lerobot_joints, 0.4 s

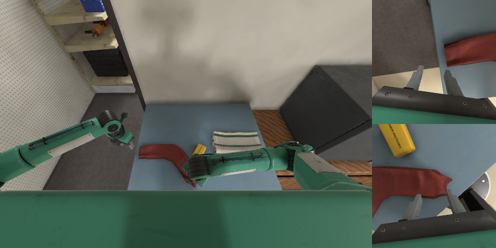R joints 43 27 -95 125 34 -92 139, 308 -34 880, 12 4 -99, -65 -75 -11, 56. L joints 37 59 -61 116 59 -85 32, 454 310 922, 1 1 -100, -33 -94 -1, 48. Torso joints 788. Base. Head 0 54. Camera 128 2 1569, 58 0 -81, 0 -100 0
{"right_j1.pos": 43.5, "right_j2.pos": 26.7, "right_j3.pos": -94.7, "right_j4.pos": 124.9, "right_j5.pos": 33.7, "right_j6.pos": -92.0, "right_j7.pos": 139.1, "right_grip.pos": 51, "left_j1.pos": 36.6, "left_j2.pos": 59.2, "left_j3.pos": -60.8, "left_j4.pos": 116.4, "left_j5.pos": 58.5, "left_j6.pos": -84.6, "left_j7.pos": 32.5, "left_grip.pos": 43, "t1.pos": 788.5, "forward.pos": 0.0, "left.pos": 0.0, "turn_left.pos": 0.0, "pan.pos": 0.0, "tilt.pos": 54.3}

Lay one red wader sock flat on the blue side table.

{"right_j1.pos": 39.0, "right_j2.pos": 30.8, "right_j3.pos": -91.3, "right_j4.pos": 127.2, "right_j5.pos": 28.1, "right_j6.pos": -88.7, "right_j7.pos": 150.3, "right_grip.pos": 51, "left_j1.pos": 36.6, "left_j2.pos": 59.2, "left_j3.pos": -60.0, "left_j4.pos": 115.4, "left_j5.pos": 60.3, "left_j6.pos": -84.7, "left_j7.pos": 33.8, "left_grip.pos": 46, "t1.pos": 789.4, "forward.pos": 0.0, "left.pos": 0.1, "turn_left.pos": 0.0, "pan.pos": 0.0, "tilt.pos": 54.3}
